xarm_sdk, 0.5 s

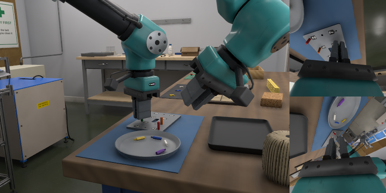R 704 -113 104, -12 67 -73, -79 38 48, 14. L 756 63 30, 0 0 -100, 29 96 0, 5. Camera 249 -349 224, 77 60 -22, 62 -79 -2
right.set_servo_cartesian([704.5, -112.9, 104.4, 146.4, 29.0, -133.5])
right.set_gripper_position(125)
left.set_servo_cartesian([755.7, 63.3, 29.7, 179.9, 0.1, 163.3])
left.set_gripper_position(46)

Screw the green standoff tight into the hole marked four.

left.set_servo_cartesian([755.5, 63.2, 30.0, 179.9, 0.2, 179.1])
left.set_gripper_position(94)
